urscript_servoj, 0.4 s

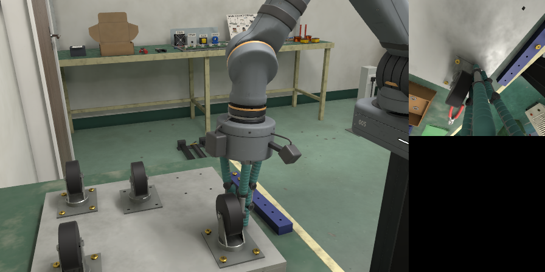R joints -44 43 33 113 -5 34 4, 539 124 827, 8 3 -100, -25 -97 -5, 16. Torso joints 695. Base. Camera 754 651 1215, -26 -90 -36, -96 29 -2
servoj([-0.7691, 0.7536, 0.5705, 1.9790, -0.0925, 0.5982, 0.0644])
rq_move(224)
set_torso([0.695])
set_base([0.000, 0.000, 0.0000])

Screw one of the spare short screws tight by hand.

servoj([-0.7416, 0.7243, 0.4635, 1.9838, -0.1269, 0.7145, -0.0225])
